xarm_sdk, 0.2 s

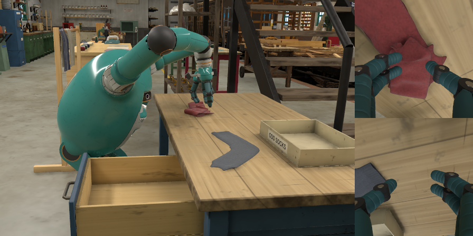R 448 -155 929, 16 4 -99, -11 99 3, 51, tips 0 -35 145, 12 33 146, -12 33 146. L 406 111 878, 3 -2 -100, 93 -38 4, 35, tips 0 27 145, 12 -26 147, -12 -26 147. Base. Camera 484 -1645 1240, -11 96 -25, 99 12 2
right.set_servo_cartesian([447.8, -155.4, 929.3, 178.5, 9.6, -174.2])
right.set_gripper_position(341)
right.move_thumb(0.0, -34.5, 145.5)
right.move_index(11.5, 32.9, 146.4)
right.move_middle(-11.5, 33.3, 146.3)
left.set_servo_cartesian([406.4, 110.7, 877.8, 177.9, 0.7, 67.8])
left.set_gripper_position(238)
left.move_thumb(0.0, 26.6, 145.4)
left.move_index(11.5, -25.8, 146.8)
left.move_middle(-11.5, -25.8, 146.5)
base.move(0.0, 0.0, 0.0)

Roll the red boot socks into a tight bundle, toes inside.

right.set_servo_cartesian([448.0, -155.4, 929.1, 178.5, 9.5, -174.2])
right.set_gripper_position(342)
right.move_thumb(0.0, -34.2, 145.4)
right.move_index(11.5, 32.5, 146.5)
right.move_middle(-11.5, 33.4, 146.2)
left.set_servo_cartesian([404.8, 106.8, 853.8, 177.9, 0.7, 67.7])
left.set_gripper_position(242)
left.move_thumb(0.0, 26.9, 145.4)
left.move_index(11.5, -26.1, 146.9)
left.move_middle(-11.5, -26.4, 146.9)
base.move(-0.1, 0.1, 0.0)
